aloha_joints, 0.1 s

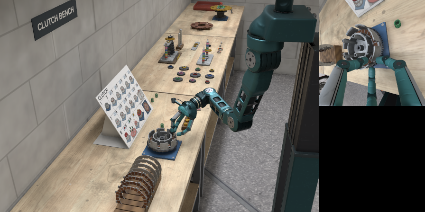R joints 60 12 86 79 -99 96, 422 -195 930, 48 38 -79, -62 -49 -62, 23, tips 0 -19 152, 17 10 152, -17 10 152. Torso joints 760. Base. Camera 274 1362 1905, 13 -87 -47, -99 -13 -2
[1.041, 0.207, 1.494, 1.381, -1.731, 1.674, 0.15, 0.000, -0.019, 0.152, 0.017, 0.010, 0.152, -0.017, 0.010, 0.152, 0.760, 0.000, 0.000, 0.000]

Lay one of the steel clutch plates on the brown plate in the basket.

[1.045, 0.203, 1.546, 1.389, -1.743, 1.720, 0.15, 0.000, -0.019, 0.152, 0.017, 0.010, 0.152, -0.017, 0.010, 0.152, 0.760, 0.000, 0.000, 0.000]
